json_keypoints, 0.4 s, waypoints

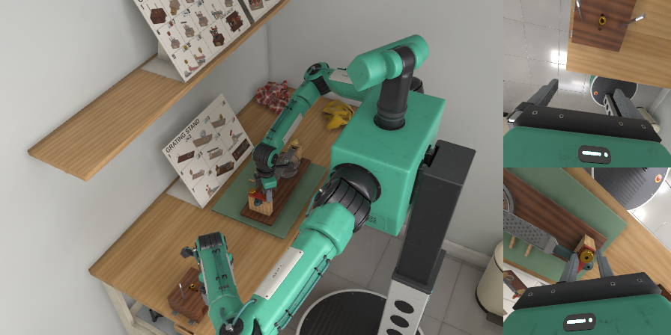R 470 -50 133, 0 0 -100, -73 69 0, 35. L 379 406 201, -1 0 -100, 1 -100 0, 110. Base. Camera -179 1010 1483, 40 -60 -69, -86 -51 -6
{"right": {"points": [470.3, -49.2, 253.3, 490.2, -68.5, 133.3, 450.2, -30.6, 133.2]}, "left": {"points": [379.8, 406.1, 320.7, 379.2, 340.9, 200.8, 378.3, 470.9, 200.6]}, "base": [0.0, 0.0, 0.000]}

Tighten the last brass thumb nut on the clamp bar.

{"right": {"points": [470.0, -49.1, 253.3, 485.4, -64.4, 133.4, 454.3, -35.0, 133.3]}, "left": {"points": [379.6, 406.1, 320.8, 379.0, 340.9, 201.0, 378.1, 470.9, 200.7]}, "base": [0.1, 0.1, 0.000]}
